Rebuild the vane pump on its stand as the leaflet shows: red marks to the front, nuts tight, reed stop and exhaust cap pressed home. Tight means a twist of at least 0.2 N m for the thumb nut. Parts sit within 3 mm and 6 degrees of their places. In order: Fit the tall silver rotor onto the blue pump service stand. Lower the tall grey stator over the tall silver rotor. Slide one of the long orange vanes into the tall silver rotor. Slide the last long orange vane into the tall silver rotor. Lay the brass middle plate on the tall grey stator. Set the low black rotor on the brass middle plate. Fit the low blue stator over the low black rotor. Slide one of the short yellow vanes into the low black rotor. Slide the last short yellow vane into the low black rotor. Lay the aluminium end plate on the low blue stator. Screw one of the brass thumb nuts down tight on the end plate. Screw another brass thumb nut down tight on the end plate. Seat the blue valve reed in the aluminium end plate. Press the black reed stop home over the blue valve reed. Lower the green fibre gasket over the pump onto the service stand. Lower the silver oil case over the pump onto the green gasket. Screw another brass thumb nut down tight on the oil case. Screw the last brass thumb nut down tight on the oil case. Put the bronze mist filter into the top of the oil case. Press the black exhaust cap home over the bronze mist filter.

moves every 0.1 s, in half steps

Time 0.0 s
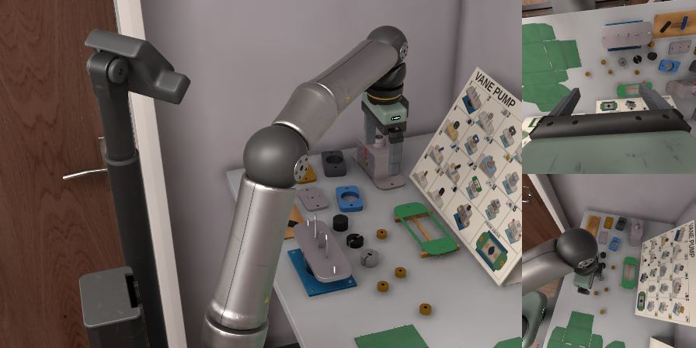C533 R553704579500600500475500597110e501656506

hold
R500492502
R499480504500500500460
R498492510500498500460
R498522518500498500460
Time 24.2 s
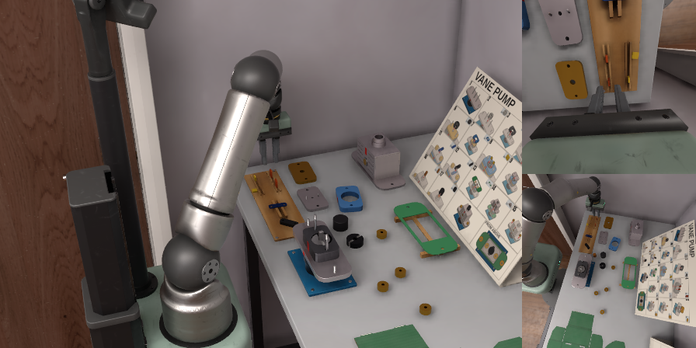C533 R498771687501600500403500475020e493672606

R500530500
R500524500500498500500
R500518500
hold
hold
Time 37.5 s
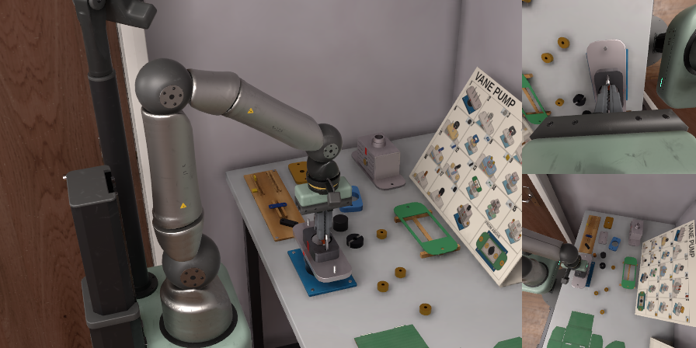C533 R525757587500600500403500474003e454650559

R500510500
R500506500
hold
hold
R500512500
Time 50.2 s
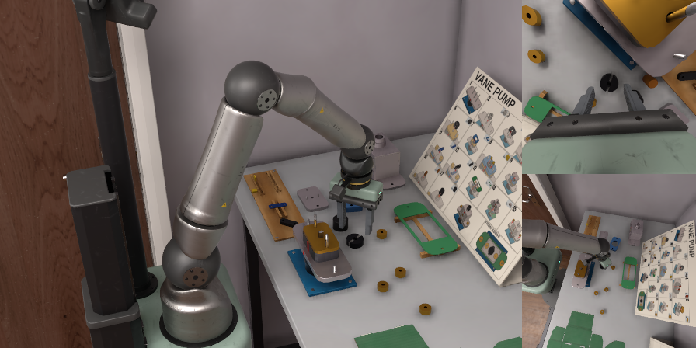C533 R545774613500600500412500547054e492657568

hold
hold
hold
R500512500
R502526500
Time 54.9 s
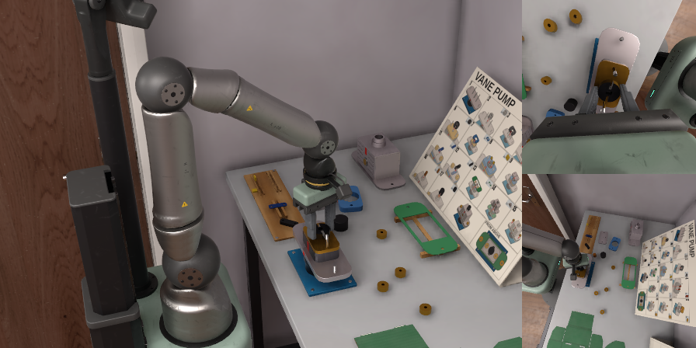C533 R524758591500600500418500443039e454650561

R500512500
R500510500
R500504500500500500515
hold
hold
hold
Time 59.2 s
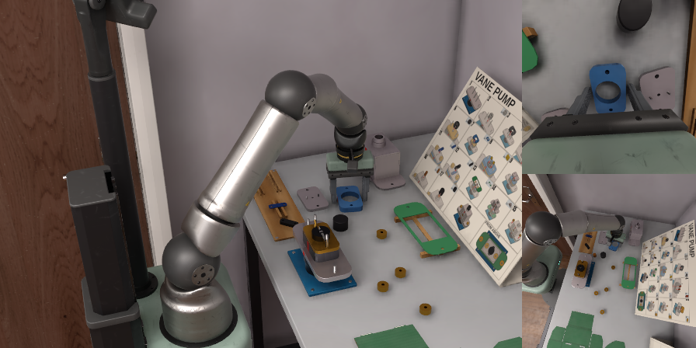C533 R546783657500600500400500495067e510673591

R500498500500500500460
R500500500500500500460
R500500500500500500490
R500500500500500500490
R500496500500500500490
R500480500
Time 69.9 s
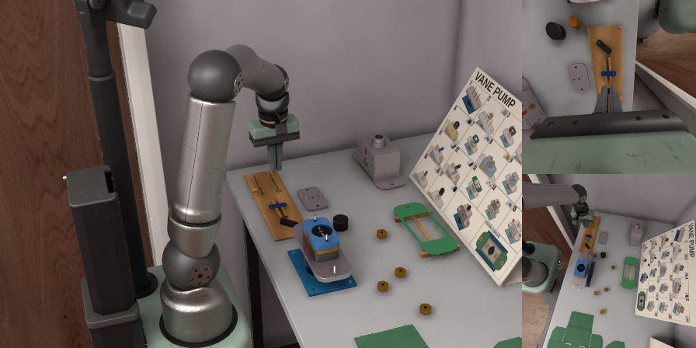C533 R502751646500600501404500473003e473652570

R539482406
R539482406
R539482404498502500500
R539484404
R539486406
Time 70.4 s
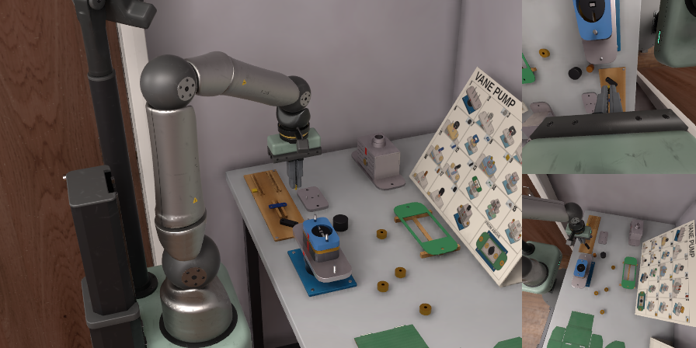C533 R513747620500600501403500474003e454650562

R539490406
R536498412
R531506423
R525516440
R520522457
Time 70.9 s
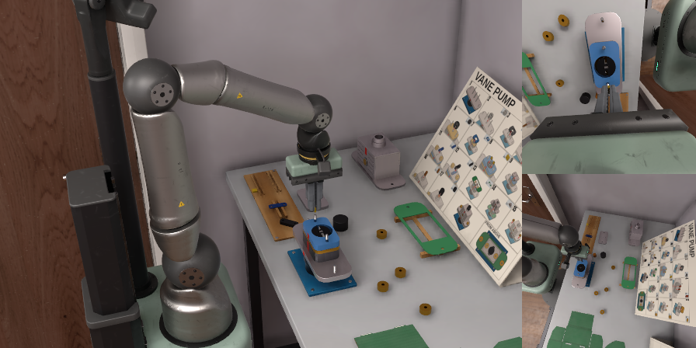C533 R522747598500600501403500474003e449650560

R509526477
R504526493
R500516498
hold
R500500500
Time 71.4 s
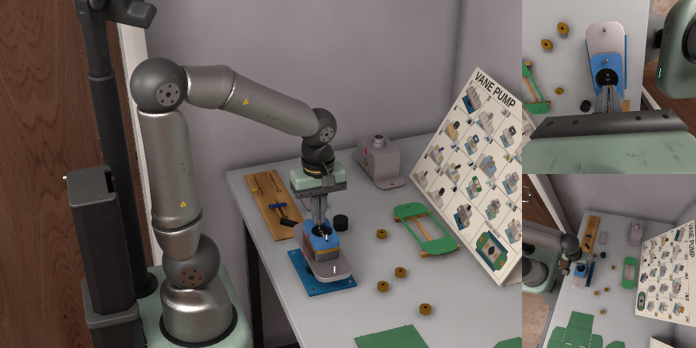C533 R523752594500600500403500474003e451650561

hold
hold
hold
R500504500
R498508500
R498510500
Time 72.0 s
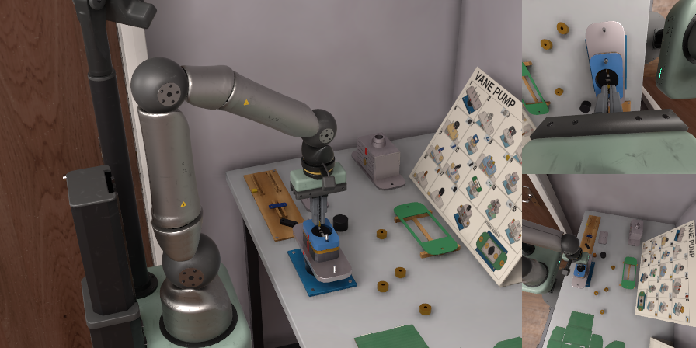C533 R523753594500600500403500474003e452650561

R500512500
R500514500
R500514500
R500508500
hold
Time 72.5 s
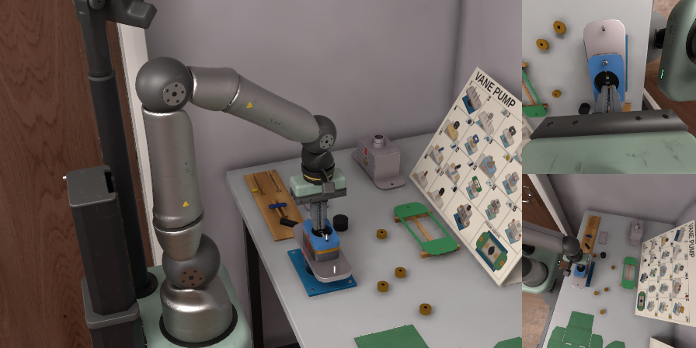C533 R523756594500600500403500474003e454650561

hold
hold
R500500500500500500513
hold
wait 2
R500498500
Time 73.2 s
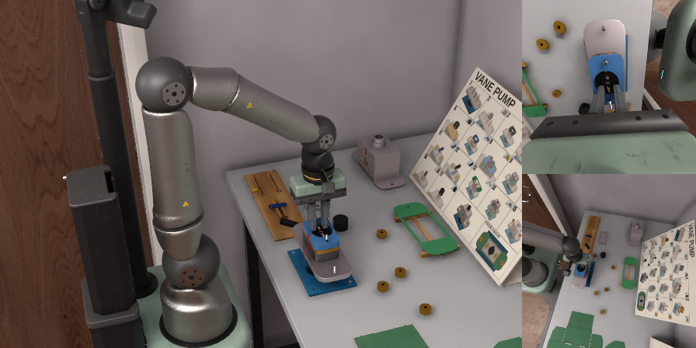C533 R523756594500600500403500474016e454650561

R500482500
R500466502
R493464513
R486470526502504500500e476502505
R476480546504512501500
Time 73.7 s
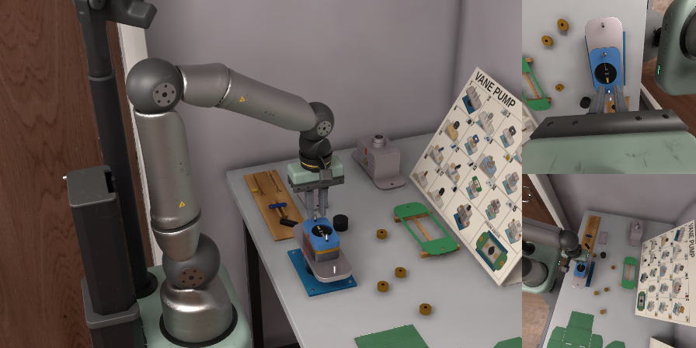C533 R521749597500600501403500475016e448650561

R466490564508522502500
R463500576516534501500
R466506572518540502500
R478504544512528501500
R493502515e505500487
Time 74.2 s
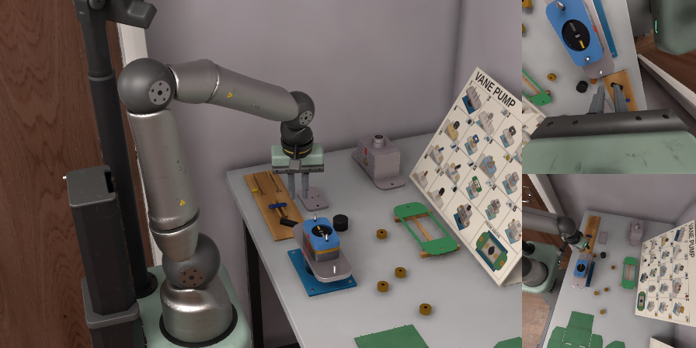C533 R513748614501599512400500503016e445650561

Re517498479
hold
Re513498486
hold
Re514500485
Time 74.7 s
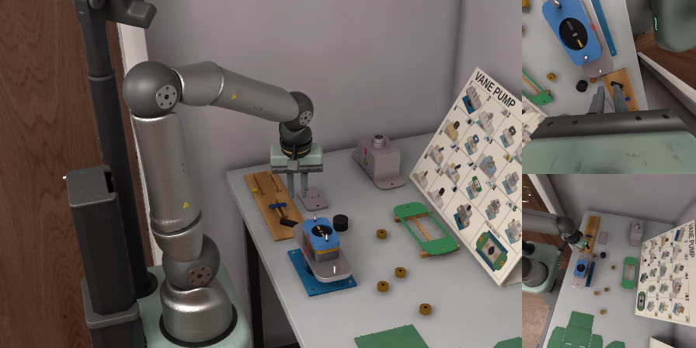C533 R513748614501599512400500503016e449650557

hold
Re513500486
hold
Re513500486
hold
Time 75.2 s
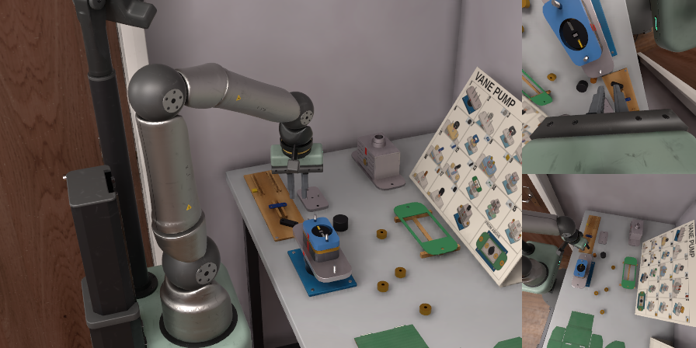C533 R513748614501599512400501503016e452650553

Re513500486
hold
Re513500486
hold
Re515502487
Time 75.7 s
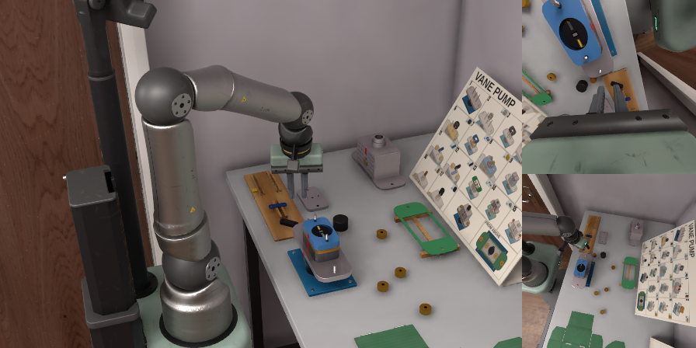C533 R513748614501599512400501503016e455650550

Re516502483
R497500505502504500507
R485506532510522500500e506500493
R473510560517540498500e502500498
R468512571519548496500e497500505
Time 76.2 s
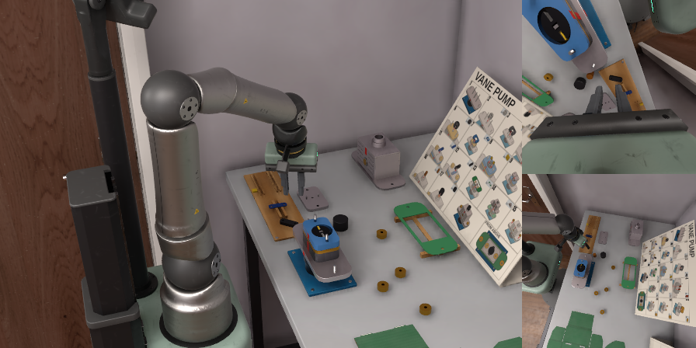C533 R510750621504598518402501519023e457650548

R468514573522550494500
R470514571522550493500
R471514569519550490500
R472514563517548489500
R475512560517544489500
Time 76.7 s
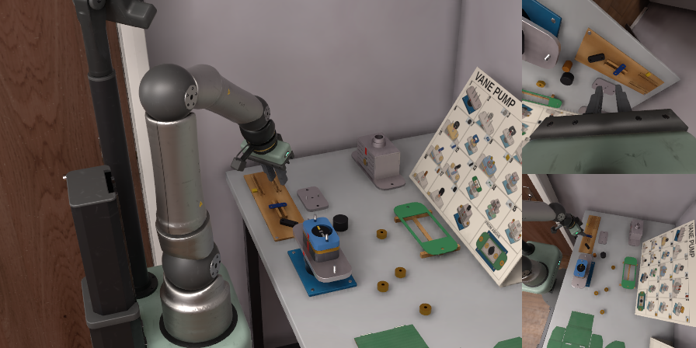C533 R502754640524593529421501562023e456650554

R476512554515540489500
R476514552511540488500
R477514550511540488500
R476518554512544484500
R475522560512548482500
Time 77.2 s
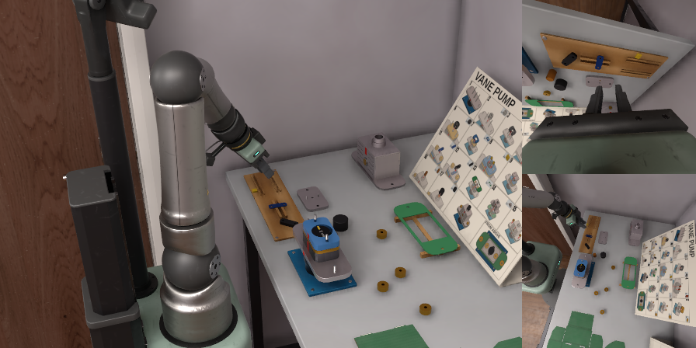C533 R495758655546585525451501587023e460651571

R472528563510546482500e508526612
R471534557508542483500
R475540548505530489500
R484544535504518493500
R489540520
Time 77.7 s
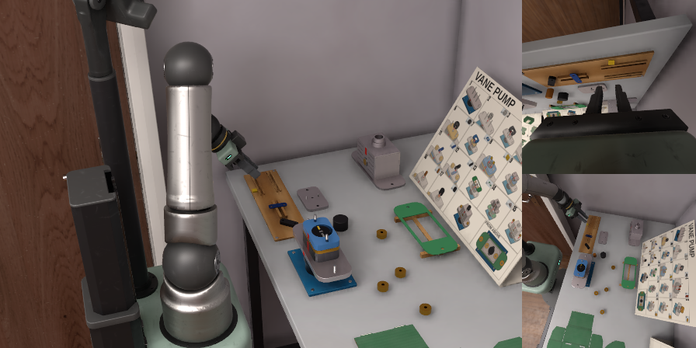C533 R489768669563577511482500598023e461659599

R494532509
R499518504500500500500
hold
R500500500
hold
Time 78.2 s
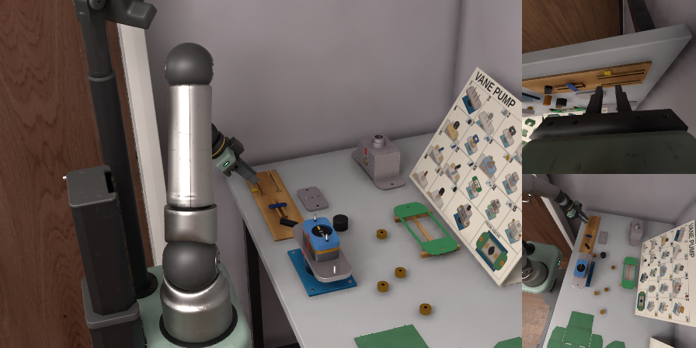C533 R488772671564576511483500599023e461662603

R500502500
R500512500500504500500
R502524498500508500500
R502528500
R500526500
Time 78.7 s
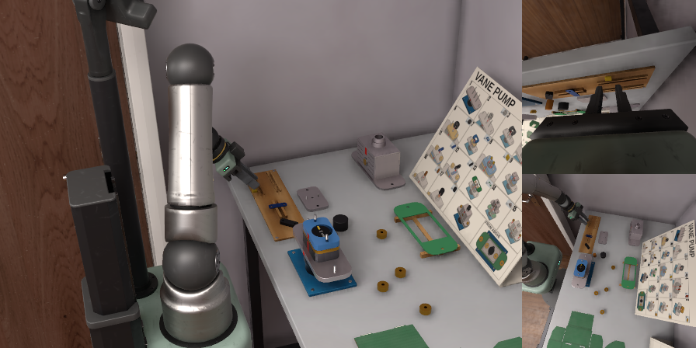C533 R488776671564576509487500599023e461664606

R498522500
R500518500
R500508500
R500502500
hold
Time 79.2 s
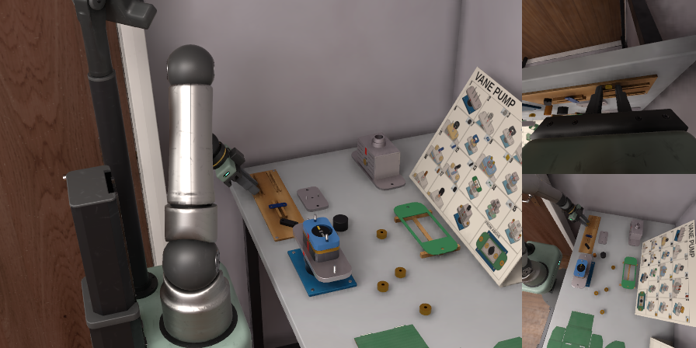C533 R488780671564576509486500599023e461665609

R500500500500500500477
hold
hold
hold
R500492500
R500478500
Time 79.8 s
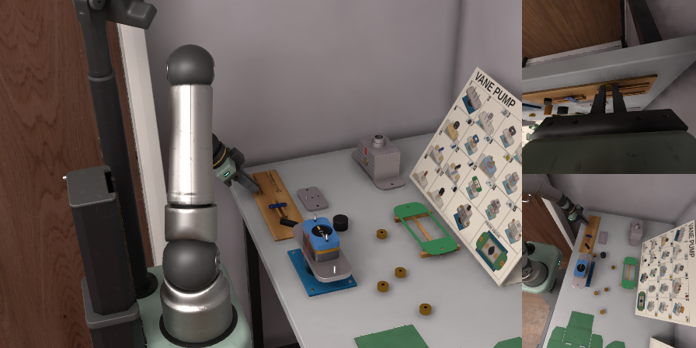C533 R488779671564576509486500599011e461665608

R506466501499500506500
R514464503499500514500
R520472504497498522500
R518488504496498530500
R518500504494498536500
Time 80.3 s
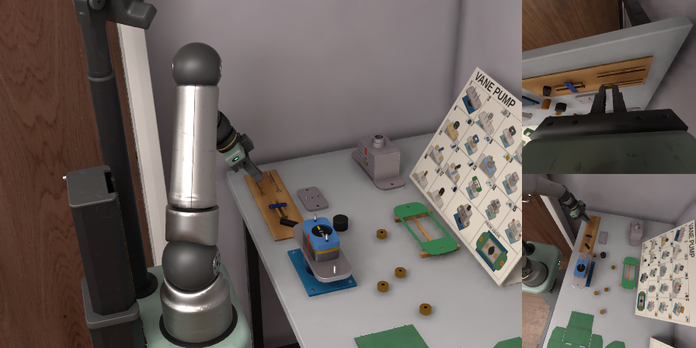C533 R491772671551586508485500599011e466661600

R516504503494496538500
R513502505494496536500
R514502503494496536500
R514502503494498538500
R514502503494498538500
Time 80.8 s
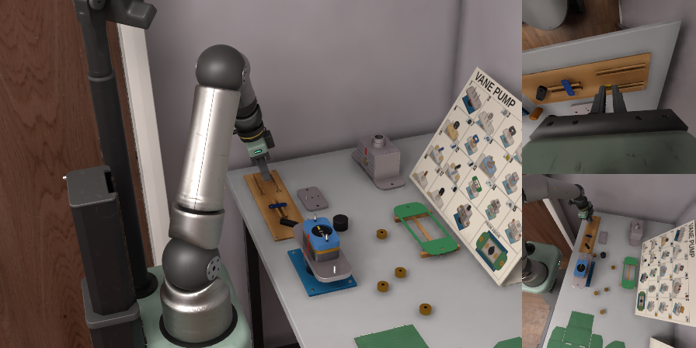C533 R495773672518598503483500598011e478662598

R514502503492496535500
R514502501492496535500
R514500501492496535500
R514500503492498535500
R514500503492498537500
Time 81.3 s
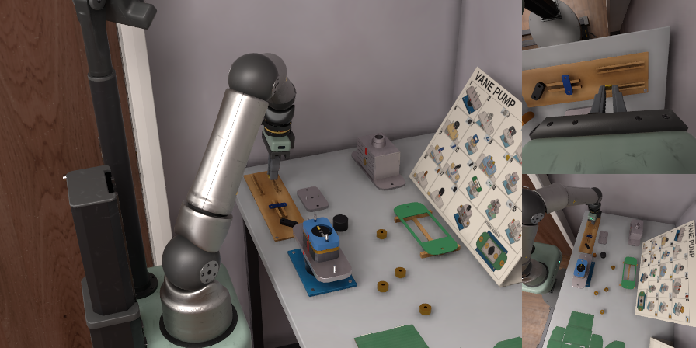C533 R499773673484599497480500598011e494668599

R514498501492498537500
R514498501492496535500
R512498503492496535500
R514498501492498535500
R514496501490498535500
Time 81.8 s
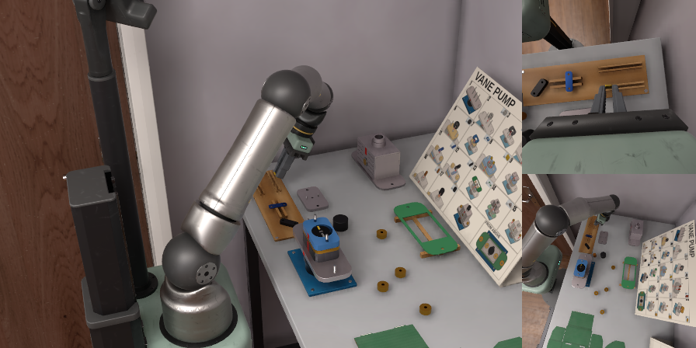C533 R503772673452587489477500597011e509680602

R516498501490496535500
R516502503490496535500
R514514501491498533500e550568517
R508530500492498527500
R504536501496500520500
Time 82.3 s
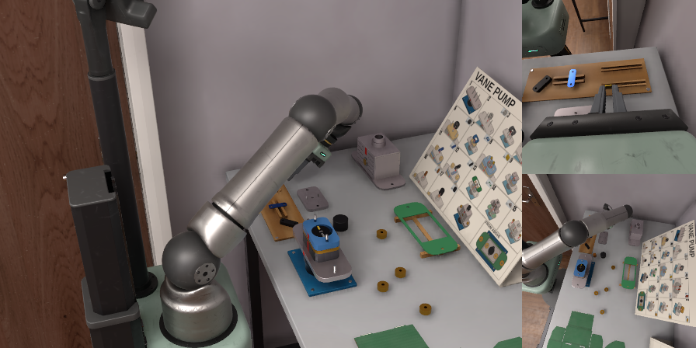C533 R507775674429567481474500597011e522697608

R502530500498500508500
R502522498
R500520500
R500514500
R500506500
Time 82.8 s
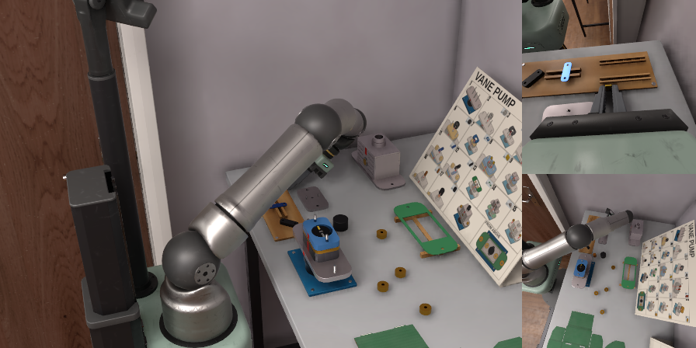C533 R507781674426564480474500597011e524702609

hold
hold
R500504500
hold
hold
R500506500500500500513
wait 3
R498500502
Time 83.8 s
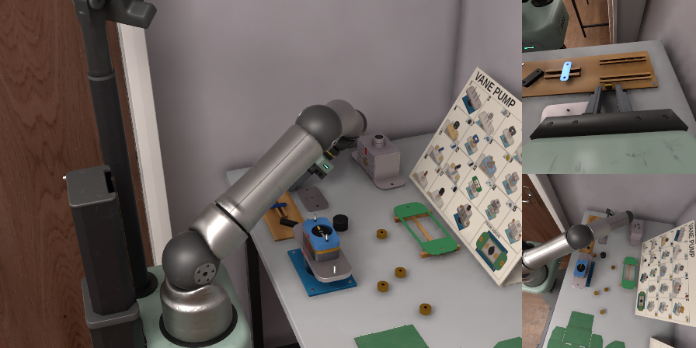C533 R507781674426564480474500597024e524703609

R498488502
R498474500
R500470498
R502470500
R502466500501494496500
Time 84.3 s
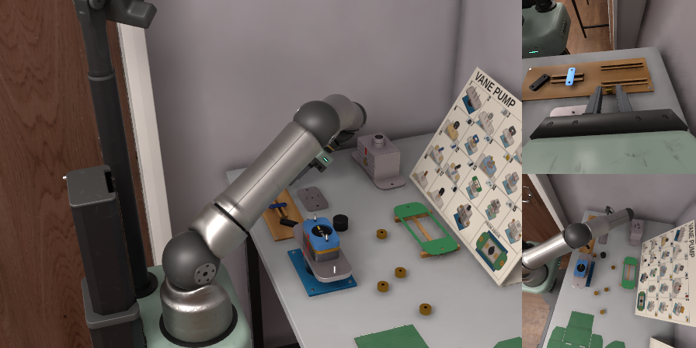C533 R507775674426564480474500597024e523699608

R500464498504484491500
R502472492511454478500
R506482491520426463496
R507488495529414459500
R507488495535408463500e451442489
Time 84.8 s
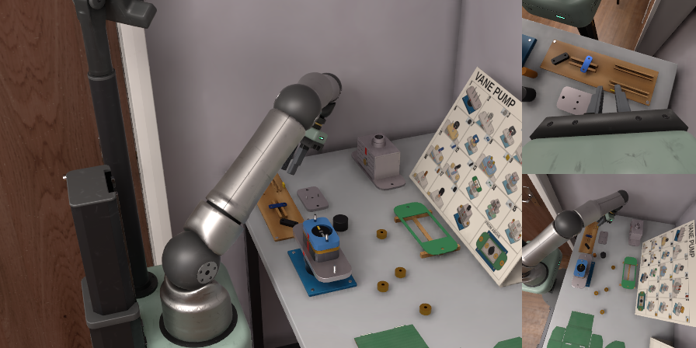C533 R508769672459583463431499572020e512689611

R502490498541408470500
R497492503545410479500
R492496507550410488500
R490504508548414494500
R489514504537434498500
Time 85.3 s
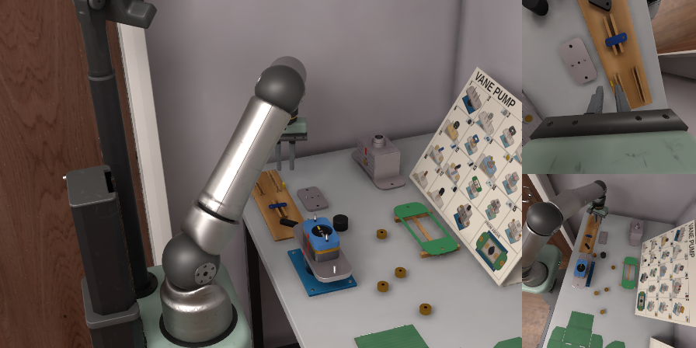C533 R507768673500599489400499493020e505673597

R491522504524458503500
R497516503512480503500
hold
hold
R500500500
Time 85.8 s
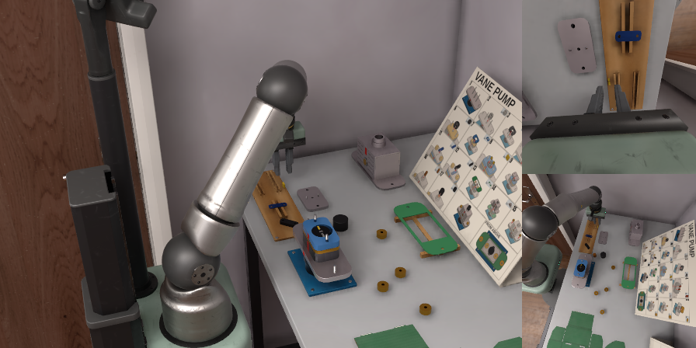C533 R506771674500600500403500474020e506671593

R500502500
R500514500
R500526498500498500500
R500532498500496500500
R500530498
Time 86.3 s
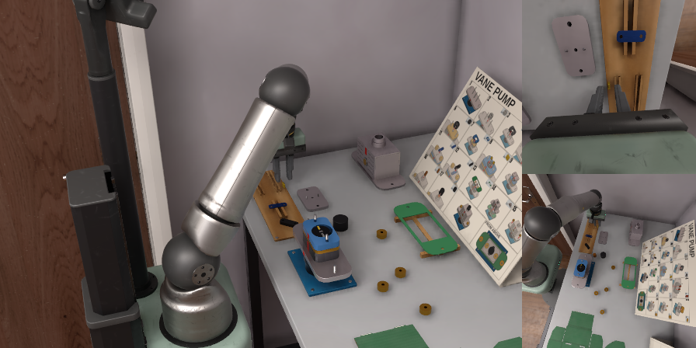C533 R506776673500600500404500472020e507673594

R500524500500498502500e515514507
R500518500e513512505
Re506506501
R500502500
hold
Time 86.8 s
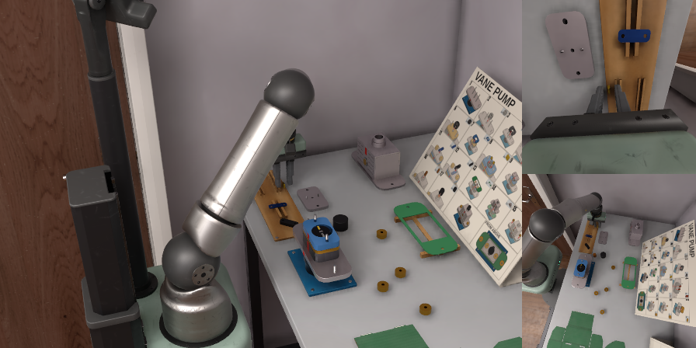C533 R506779673500600500404500472020e509675595

R500500500500500500480
hold
hold
hold
R500498500
R500482500
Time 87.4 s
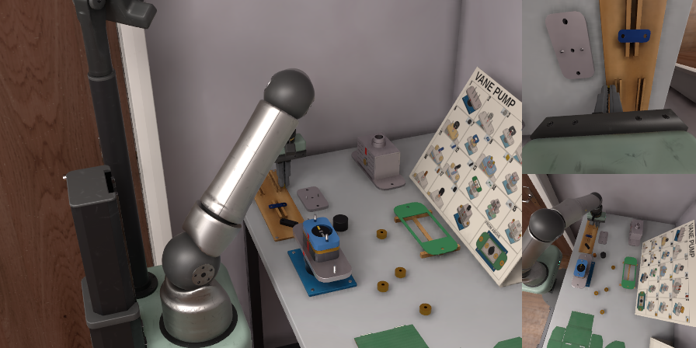C533 R506779673500600500404500472003e509675595

R500464498
R502450492
R503444484
R507444469
R509448457
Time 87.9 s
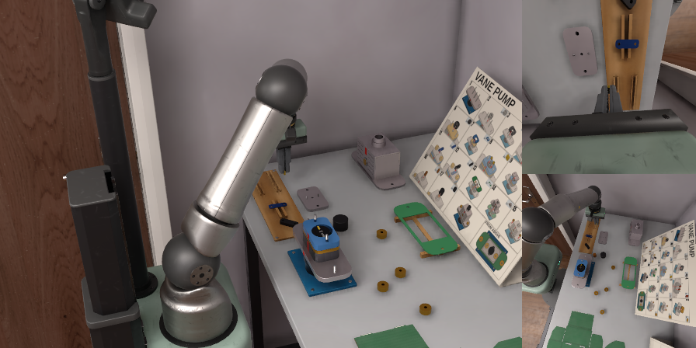C533 R507766670500600500404500472003e505668588

R512452443
R515458432
R520462418
R522466411498502500500e444462426
R521470402e429464431
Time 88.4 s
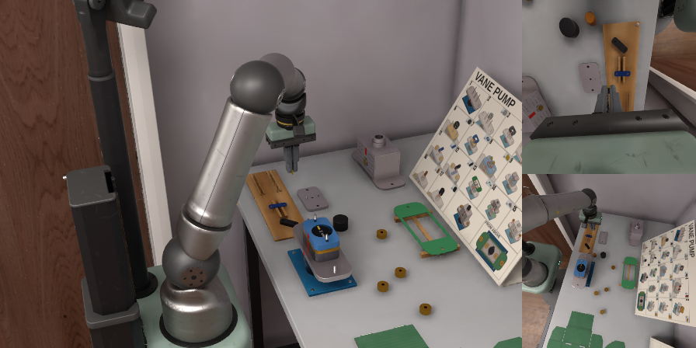C533 R511754650500600500404500472003e493658569

R522474398e410464444
R522478400
R521482402
R522484400498502500500e346488538
R522482398
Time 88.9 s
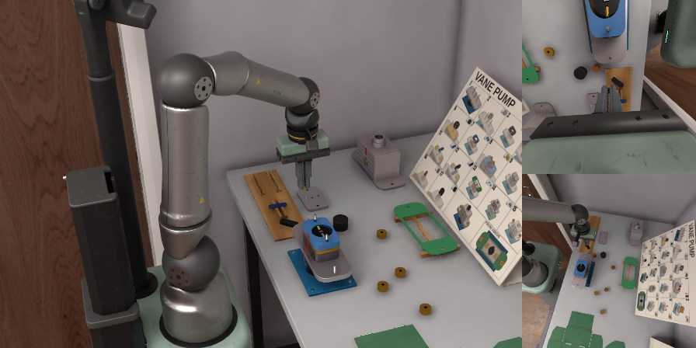C533 R517749622500600500404500474003e458650566

R524480399500500500500
R524486397
R521494402
R519502412e484502507
R515512430e499500504
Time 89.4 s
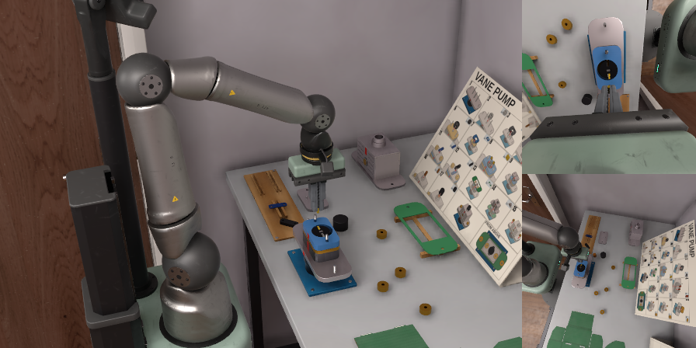C533 R523746595500600501404500474003e443652570

R513522450e511498498
R506528471
R503528488
R500516498
R500506500
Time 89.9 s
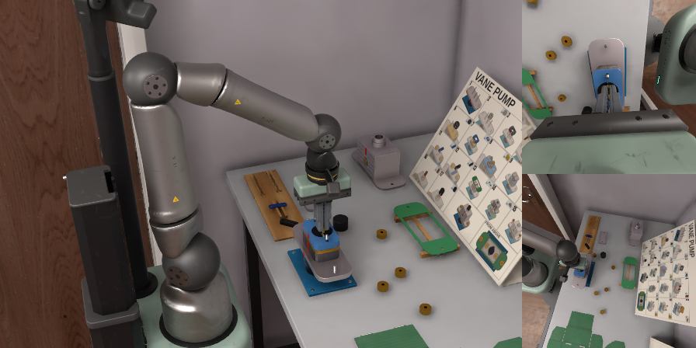C533 R525752588500600500404500474003e447651569

R500500500
hold
hold
R500504500
R500508500500502500500
R500512498
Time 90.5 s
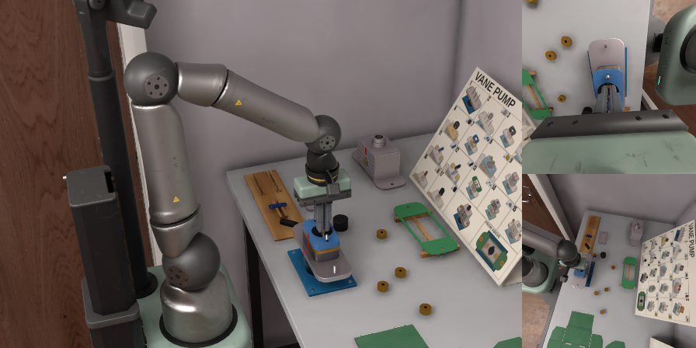C533 R525753588500600500403500474003e447651569

R500512498
R500514500
R500514502
R500508500
R500502500
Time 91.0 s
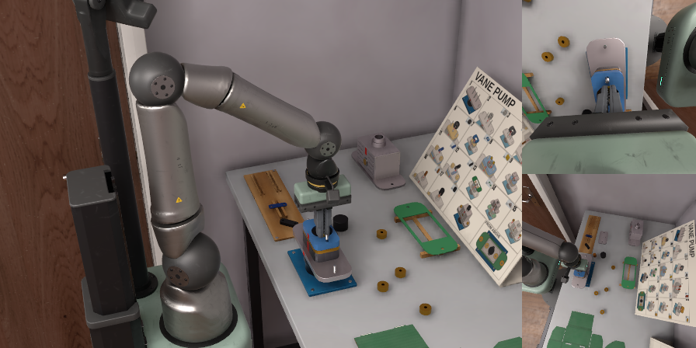C533 R525756587500600500403500475003e450651568

hold
hold
R500500500500500500513
hold
hold
hold
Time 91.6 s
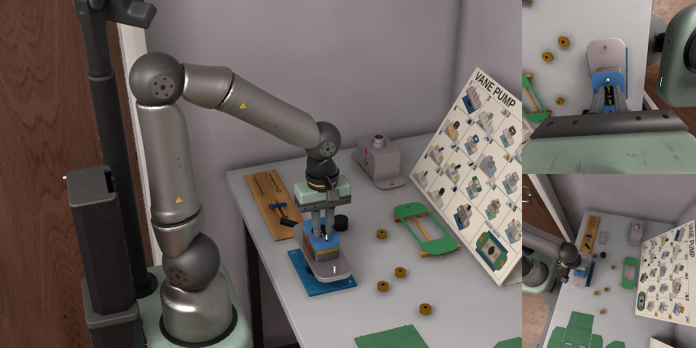C533 R525756587500600500403500475016e450651568

R500492500
R500476502
R499464512500502500500
R500464527500504500500
R499472543500512500500
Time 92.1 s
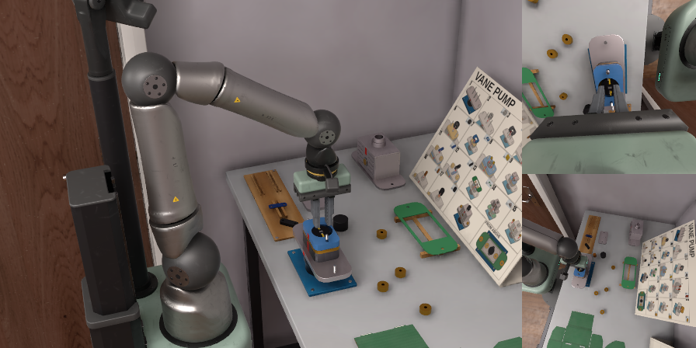C533 R525750590500600500403500476016e446651569

R499484559500526500500
R498496573500538500500
R499504582502548500500e542496495
R498512584502554500540e561496485
R499516582502556500540
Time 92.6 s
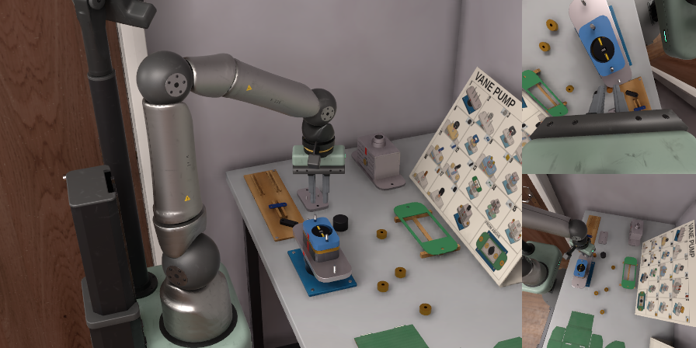C533 R524749610500600500401500514021e455650567

R499518582502556500540e617504450
R498520584500558500540e629514463
R500524584500560500540e618524495
R498526584500560500519
R497528581502558500500
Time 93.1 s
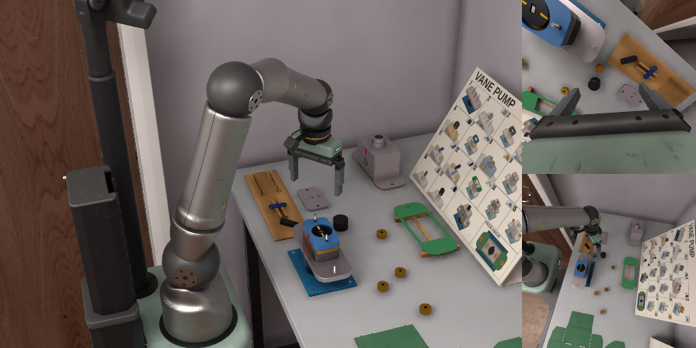C533 R524755633500600499423500564110e487655562

R499530582502558498500
R498534577500558498500
R498540573500554500500
R500544566502544500500
R499548551502530500500
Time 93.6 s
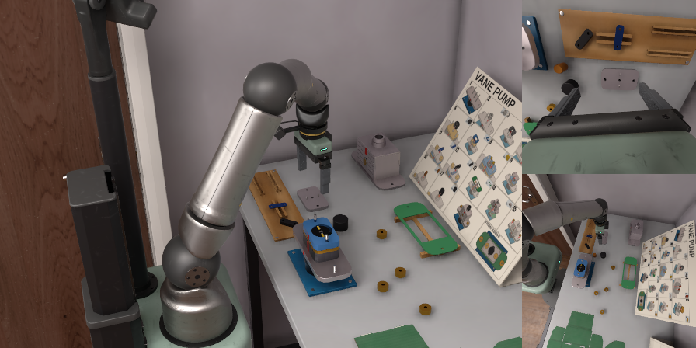C533 R524765654500600499463501593110e501663578

R498548536502518500500
R500540520
R500528508500502498500
hold
hold
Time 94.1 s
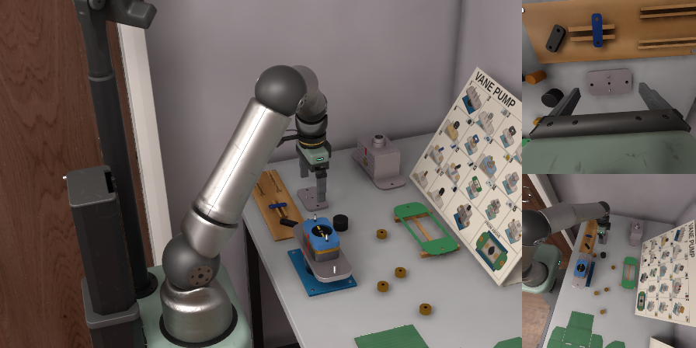C533 R524774660500600499471501596110e505668585

R500500500
hold
hold
R498514500
R498526500
R500530500e517514506
